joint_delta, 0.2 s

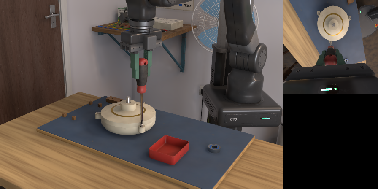R joints 42 42 52 0 87 -78, 462 -456 221, -1 0 -100, -59 81 1, 31. Torso joints 430. Camera 1434 -517 529, -93 6 -36, 6 100 1

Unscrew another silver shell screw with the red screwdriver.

R499504498499496211490
